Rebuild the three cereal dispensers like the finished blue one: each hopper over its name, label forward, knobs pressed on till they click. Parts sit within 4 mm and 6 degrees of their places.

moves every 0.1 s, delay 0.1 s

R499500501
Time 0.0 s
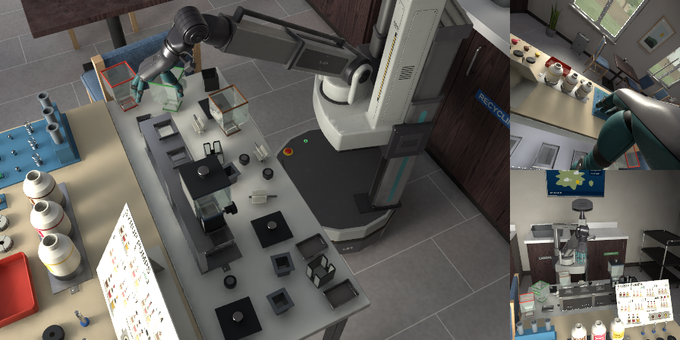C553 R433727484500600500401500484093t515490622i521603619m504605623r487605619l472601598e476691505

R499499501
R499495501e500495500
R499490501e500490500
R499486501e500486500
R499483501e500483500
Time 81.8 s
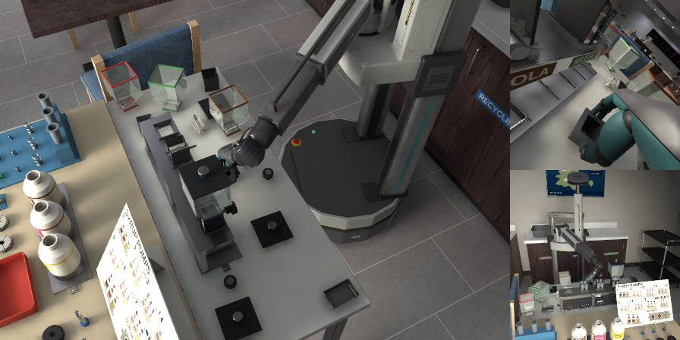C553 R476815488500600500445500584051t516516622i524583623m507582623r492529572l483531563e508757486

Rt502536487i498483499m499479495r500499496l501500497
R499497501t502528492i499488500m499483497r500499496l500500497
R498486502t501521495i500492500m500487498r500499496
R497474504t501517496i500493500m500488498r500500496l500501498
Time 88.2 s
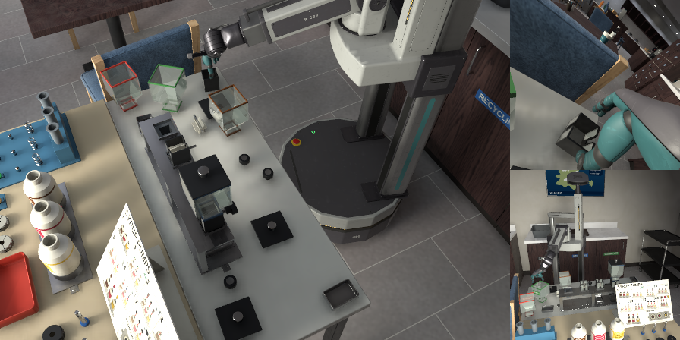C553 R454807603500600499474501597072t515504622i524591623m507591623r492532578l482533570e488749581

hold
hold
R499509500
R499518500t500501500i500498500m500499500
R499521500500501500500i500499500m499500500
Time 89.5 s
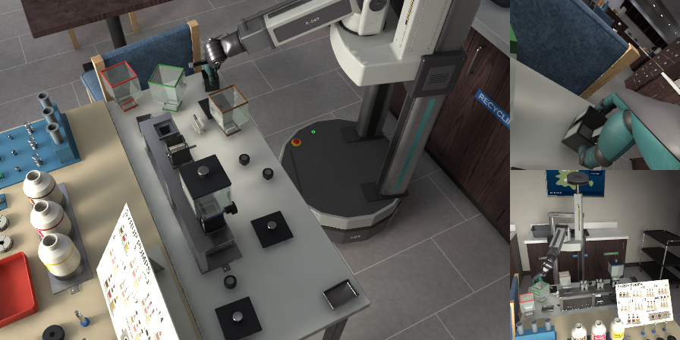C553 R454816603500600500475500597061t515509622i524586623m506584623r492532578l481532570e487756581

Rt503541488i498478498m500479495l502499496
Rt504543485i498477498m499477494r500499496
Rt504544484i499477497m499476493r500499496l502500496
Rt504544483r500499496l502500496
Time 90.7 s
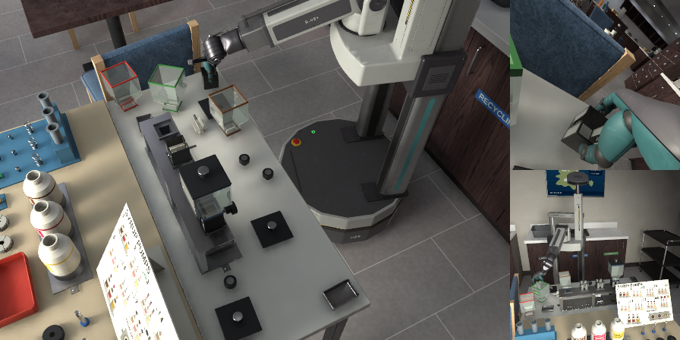C553 R454811602500600500474500597053t516514622i523582623m506582623r492528566l483530558e487752580

R491463458500497500500t500515497i500492500m500490498
R491464455499497500500t501525494i499487499m500486497r499501498l500500501
R491466453499497500500t502532491i499483499m499482496
R490468452499497500500t502534490m499482495
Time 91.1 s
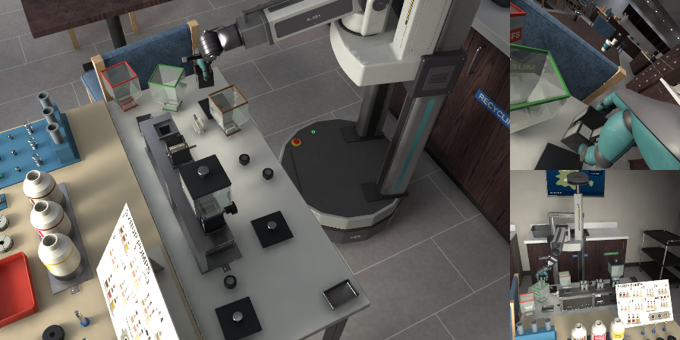C553 R450795585500600500471500596053t516513622i524581623m506581623r492529564l483531557e485739567

R489470450499496499500t502533491m499483496r500500498
R488472449499496499500t502532491i499485499l501500500
R485475448499497500500
R482479447499497500500
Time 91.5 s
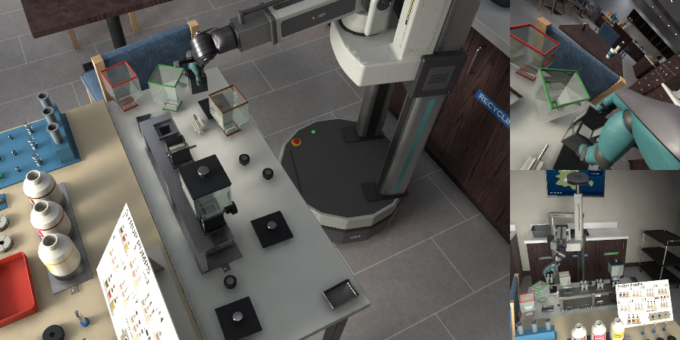C553 R445780561500600499465501594052t515514622i524581623m506581623r492529564l483531556e480726545

R479484447499497499500t502529492i499486499m500485496
R477488447499497499500t502528493i499487499
R474492447498497500500t502527493i499488499m500486497
R473496449498497500500t502526493
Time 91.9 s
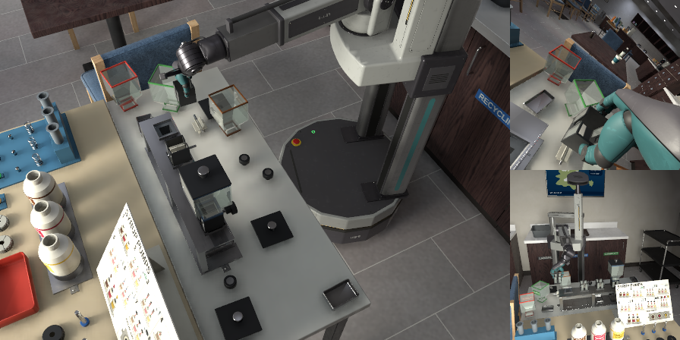C553 R436773538501600499462501592052t515513622i524581623m506581623r492529564l483531556e470721524

R473500452499497500500t501525494i499489499m500487497
R475503457t501523495m500488498
R481507470t501522495i499490500
R489510483499499500500t501520496i499491500m499489498
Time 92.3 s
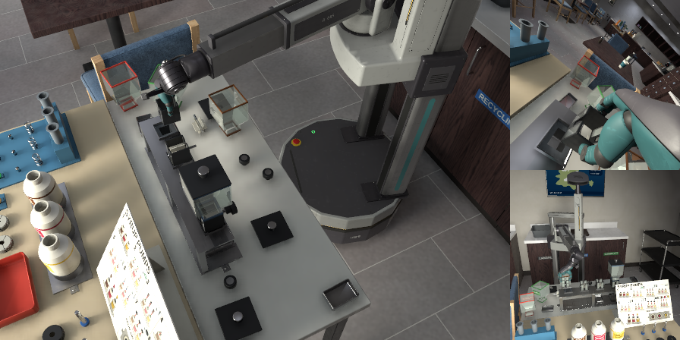C553 R427774519501600498459502591052t516513622i523581623m507581623r492529564l483531556e461721510

R495507494t501519496m499489498
R498502499t501523494i499489499m499487497
Rt501528493i499486499m500485496
Rt502530492i499485499m500483496
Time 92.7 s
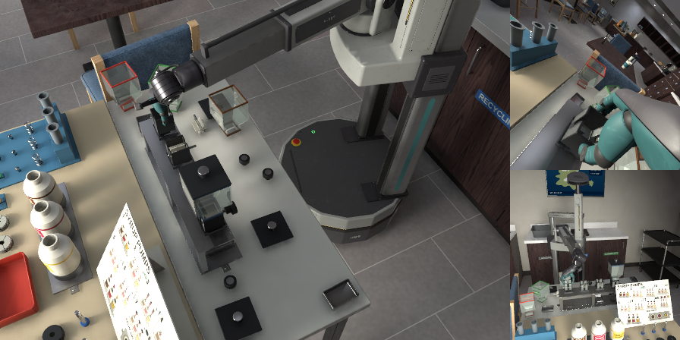C553 R424776514501600498458503591052t516514622i523581623m506581623r492529564l483531556e458724506

R500501501t501529492m500484496
R499505502500499500500t501528493i500486499m500485497
R499510502501498499500t501527493i500487499
R499512502
R500511501t502525494i499489499m499486497
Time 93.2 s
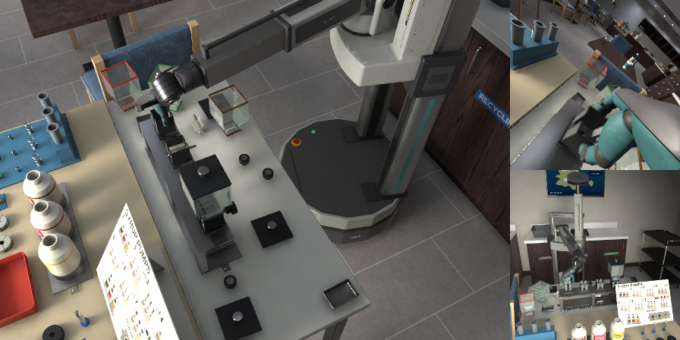C553 R424779514502600499456502590052t515514622i524581623m507581623r492529564l483531556e458727506

R500506501t502524494m499487497
Rt501522495i499490500m499488498
R499500501i499491500
Rt501520496m500489498
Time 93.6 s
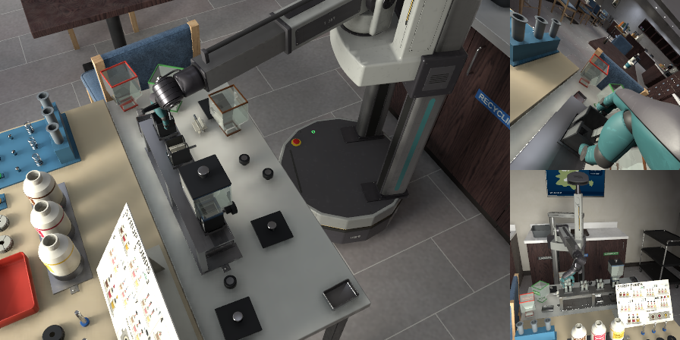C553 R424782515502600499456502590053t515514622i524581623m506581623r492529564l483531556e458728506

Rt501516497i500493500m500491498r500500499l500500501
Rt500505499i500498500m500497499l500500501
Rt500499500i500501500m500501500r499500500l501500500
Rr499500500l501500500
Rt500499500i500501500m500501500r500500499
Ri500501500r500500499
Rt500497500i500503500m500503500
Rt500496500i500503500
Rr500500501l500500502
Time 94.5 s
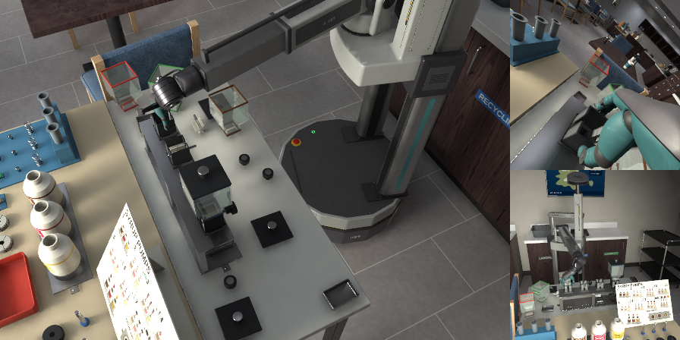C553 R424782515502600499456502590061t515509622i524586623m506585623r492529564l483531556e458728506

Rt500499500i500499500r500500503l500499505
Rt500501500i500499500r499501509l500501507
Rr499501508l500501510
Ri500501500
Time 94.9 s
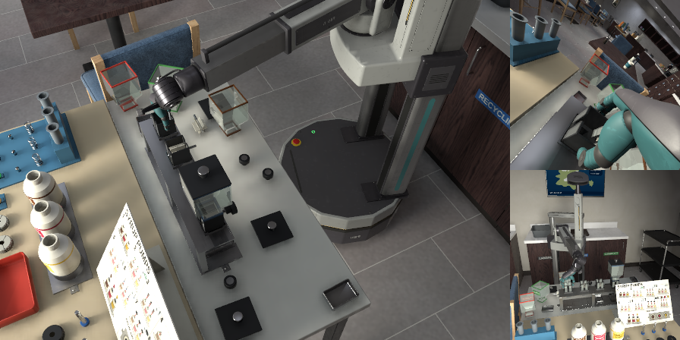C553 R424782515502600499456502590062t515508622i524585623m506586623r492529572l483531563e458728506

Rr500501503l500501504
Rr500501503l500502504
R500498501t500499500i500502500m500502500l500501502
R500485501t500498500i500502500m500503500r500501502l500501502
R500473502500498498500m500502500l500500502
